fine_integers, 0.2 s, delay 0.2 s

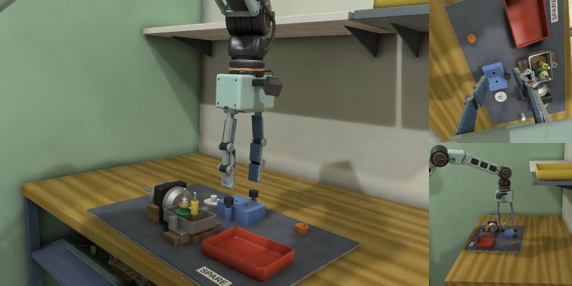R 607 140 100, 0 0 -100, -100 2 0, 60. Base. Camera 95 -313 288, 68 71 -19, 72 -69 3
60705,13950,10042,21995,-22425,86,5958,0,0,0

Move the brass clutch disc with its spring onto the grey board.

52877,16649,11715,21987,-22375,37,2945,0,-1,0
